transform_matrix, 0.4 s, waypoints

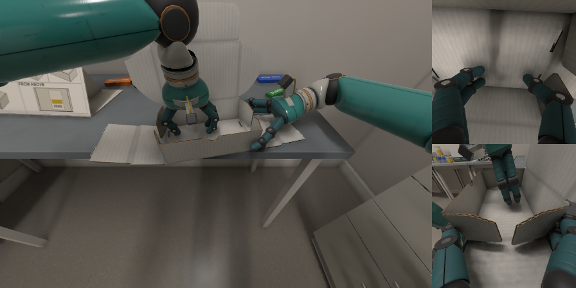R 489 -70 788, -20 93 -32, 98 20 -1, 126, tips 0 -80 142, 12 87 138, -12 81 142. L 485 61 781, 25 1 -97, -20 98 -4, 66, tips 0 42 146, 12 -41 146, -12 -41 147. Base. Head 0 45. Camera 187 0 1019, 71 0 -70, 0 -100 0
right matrix: -0.054 0.979 -0.197 0.489 0.315 0.204 0.927 -0.070 0.948 -0.012 -0.319 0.788; gripper: 0.126; thumb: 0.000 -0.080 0.142; index: 0.012 0.087 0.138; middle: -0.012 0.081 0.142
left matrix: -0.947 -0.199 0.253 0.485 -0.202 0.979 0.015 0.061 -0.251 -0.037 -0.967 0.781; gripper: 0.066; thumb: 0.000 0.042 0.146; index: 0.012 -0.041 0.146; middle: -0.012 -0.041 0.147
base: 0.000 0.000 0.000
head: -0.001 0.783

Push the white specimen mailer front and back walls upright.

right matrix: -0.052 0.979 -0.197 0.490 0.316 0.203 0.927 -0.070 0.947 -0.014 -0.320 0.787; thumb: 0.000 -0.074 0.145; index: 0.012 0.083 0.140; middle: -0.012 0.075 0.145
left matrix: -0.948 -0.199 0.249 0.485 -0.203 0.979 0.009 0.060 -0.245 -0.042 -0.969 0.769; thumb: 0.000 0.038 0.146; index: 0.012 -0.048 0.147
